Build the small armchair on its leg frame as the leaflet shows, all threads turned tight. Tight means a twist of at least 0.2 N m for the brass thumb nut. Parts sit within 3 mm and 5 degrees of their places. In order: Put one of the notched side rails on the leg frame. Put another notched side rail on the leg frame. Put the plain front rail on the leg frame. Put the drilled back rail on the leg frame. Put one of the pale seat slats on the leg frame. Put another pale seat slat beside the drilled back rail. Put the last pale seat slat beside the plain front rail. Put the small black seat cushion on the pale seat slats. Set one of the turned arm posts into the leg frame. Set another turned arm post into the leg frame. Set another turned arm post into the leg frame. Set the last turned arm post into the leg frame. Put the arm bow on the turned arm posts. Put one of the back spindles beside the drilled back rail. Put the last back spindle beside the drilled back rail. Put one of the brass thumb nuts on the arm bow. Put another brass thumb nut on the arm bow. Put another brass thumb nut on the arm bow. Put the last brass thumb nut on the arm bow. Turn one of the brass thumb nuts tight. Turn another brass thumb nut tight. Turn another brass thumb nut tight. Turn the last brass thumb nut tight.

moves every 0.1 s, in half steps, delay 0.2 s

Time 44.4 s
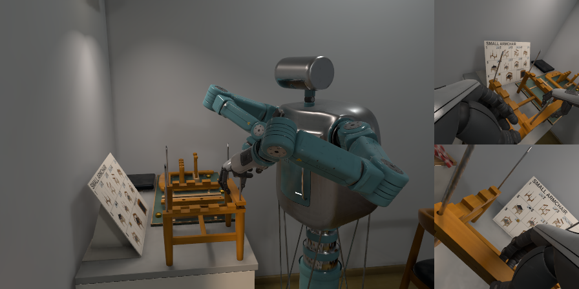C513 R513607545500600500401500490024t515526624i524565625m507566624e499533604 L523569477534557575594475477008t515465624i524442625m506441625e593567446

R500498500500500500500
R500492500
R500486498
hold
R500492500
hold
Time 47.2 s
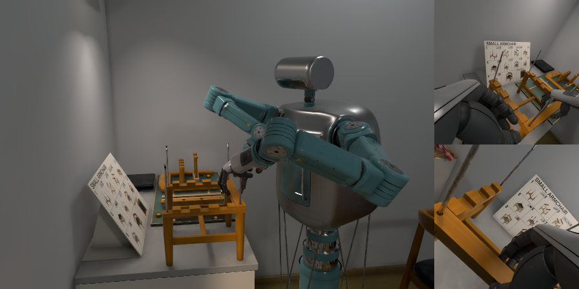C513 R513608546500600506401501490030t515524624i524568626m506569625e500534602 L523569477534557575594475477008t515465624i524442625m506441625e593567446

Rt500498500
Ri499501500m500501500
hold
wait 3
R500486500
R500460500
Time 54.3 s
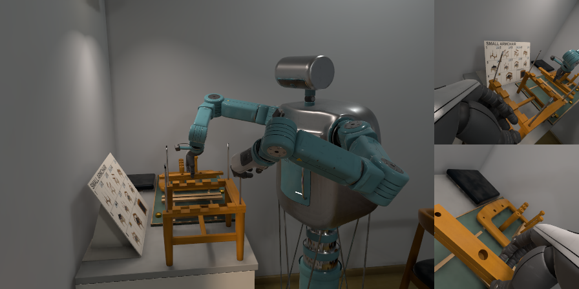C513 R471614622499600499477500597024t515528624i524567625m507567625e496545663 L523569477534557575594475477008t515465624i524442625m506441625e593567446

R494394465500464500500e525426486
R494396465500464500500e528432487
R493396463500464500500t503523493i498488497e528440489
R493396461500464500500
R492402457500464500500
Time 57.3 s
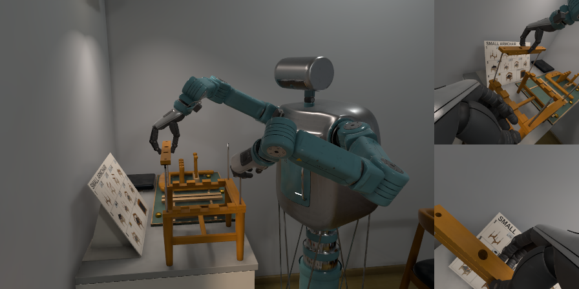C513 R456569539501600499401501489025t516528624i524567625m507567625e499525614 L523569477534557575594475477008t515465624i524442625m506441625e593567446

R500510502
hold
hold
hold
R500498500
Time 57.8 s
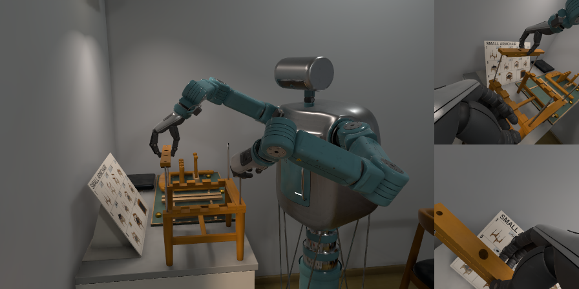C513 R456572540501600499401501489025t516528624i524567625m507567625e498526615 L523569477534557575594475477008t515465624i524442625m506441625e593567446

R500496500
hold
hold
R500504500
R500508500
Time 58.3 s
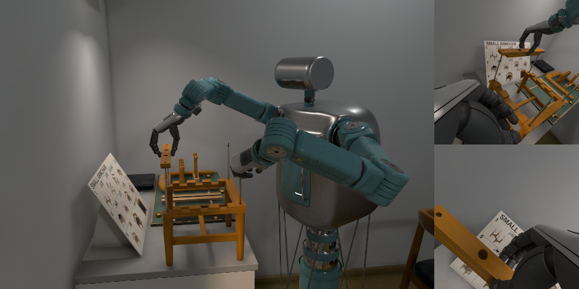C513 R456572540501600499401501489025t516528624i524567625m507567625e499526615 L523569477534557575594475477008t515465624i524442625m506441625e593567446

R500508500
Re501496498
hold
hold
hold
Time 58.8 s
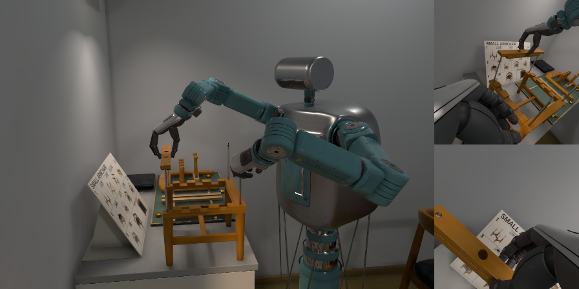C513 R456573539501600499401501489025t516528624i524567625m507567625e498527615 L523569477534557575594475477008t515465624i524442625m506441625e593567446

R500522500
R500544500
R500560500
R500564500
R502566500e491522498
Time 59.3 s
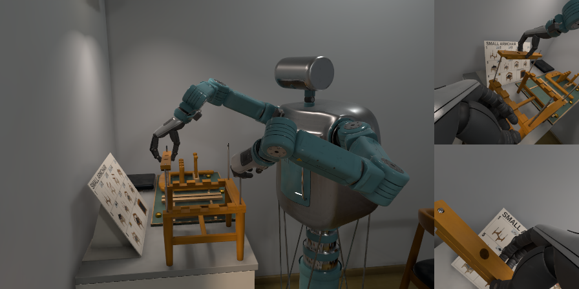C513 R456577539501600499401501489025t516528624i524567625m507567625e498528615 L523569477534557575594475477008t515465624i524442625m506441625e593567446

R502566500502500500500
R501564498
R500564500
R500562500
R500556500
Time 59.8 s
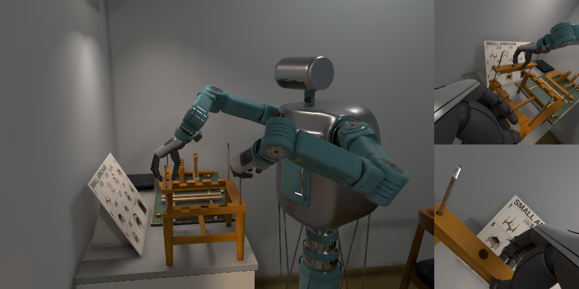C513 R456594539502600500401501489025t516528624i524567625m507567625e495535614 L523569477534557575594475477008t515465624i524442625m506441625e593567446

R502546500e497518495
R502532500e500508498
R500518500
R500506500
hold
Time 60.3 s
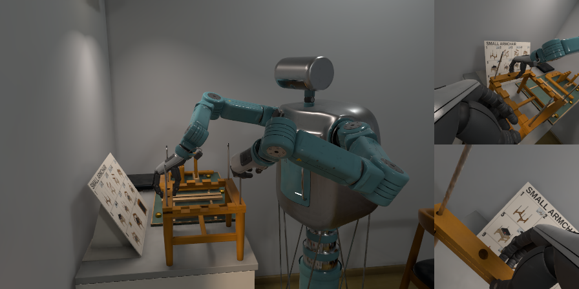C513 R456608539501600500401501489025t516528624i524567625m507567625e494541613 L523569477534557575594475477008t515465624i524442625m506441625e593567446

hold
Rt502512497i499494498m500494498
Rt500501500i500500501m500499500
Rt500499500i500501500m500501500
Rt500499500i500502500m500502500
Rt500498500m500502500
Rt500498500i500503500m500503500
Rt500495500i500504500m500504500
Ri500503500m500502500
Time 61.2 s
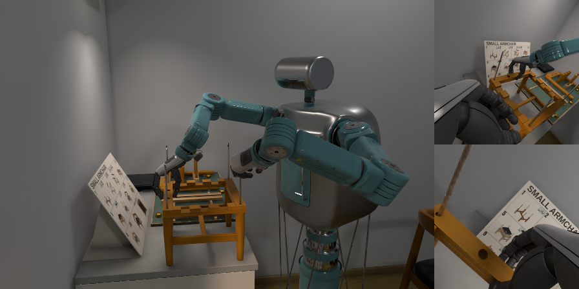C513 R456608539502600500401501489030t516525625i524570626m507570625e494542613 L523569477534557575594475477008t515465624i524442625m506441625e593567446

R500500500
Rm499500500
hold
Rt499500500
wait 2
R500484500
R500458500
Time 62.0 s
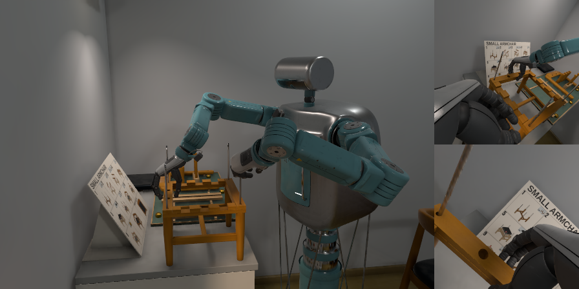C513 R456609539502600500401501489038t515520625i524573626m506573625e494542613 L523569477534557575594475477008t515465624i524442625m506441625e593567446

R500426500
R500404502
R501390506500498500500e515446513
R506388515500494500500e516444523
R514394532500486500500t500502500i500499500e513446546
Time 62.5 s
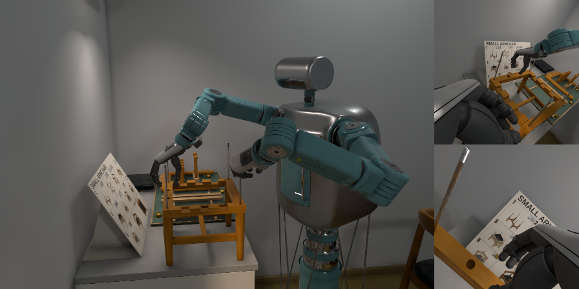C513 R456595539501600499401501489038t515520625i524573626m506573625e495536614 L523569477534557575594475477008t515465624i524442625m506441625e593567446

R523406552500478500500t501508499i499496499m500497499
R529426569500470500500t500503500i500497500m500498500
R533448580500464500500t500505499i500497499m500498499
R535468586500462500500t501512497i499494499m500494498
R535482586500460500500t500501500i500499500m500499500
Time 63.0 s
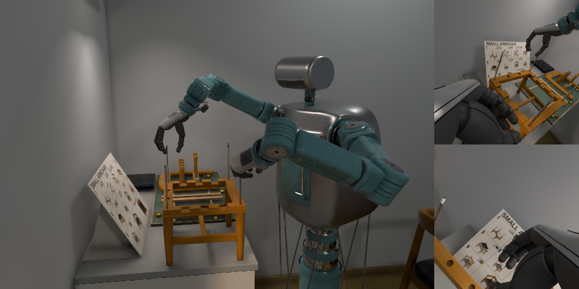C513 R461569550501600499404501474030t515525624i524570625m506571625e498523629 L523569477534557575594475477008t515465624i524442625m506441625e593567446

R534494582501460498500t500506499i499497500m500497500
R531506579501462498500t499493502i500502501m500501502
R527518572500462500500m500501501e521532588
R524530566500460500500
R520540559502460500500
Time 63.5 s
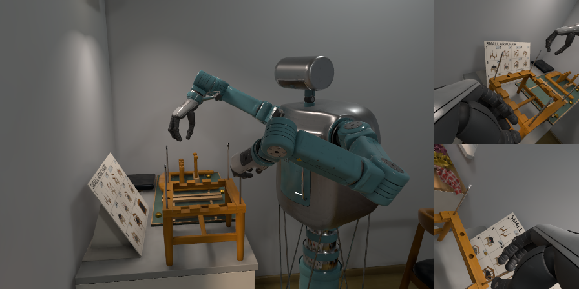C513 R470565571501600500419500442021t515531623i523567625m506567625e500528658 L523569477534557575594475477008t515465624i524442625m506441625e593567446

R516550552501462498500
R513560546500462498500
R510570541500460500500
R506580535500460500500
R505586530500460500500
